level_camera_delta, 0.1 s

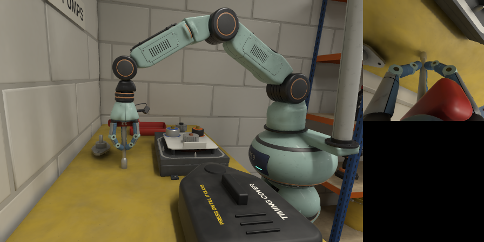R -179 231 650, -1 100 0, 32 0 -95, 7, tips 0 -12 146, 9 5 145, -10 6 145. Base. Camera 1161, 1 21 98, 100 -5 0

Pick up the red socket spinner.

R500496500500504500493t500514493i485491490m515491491 B500500500
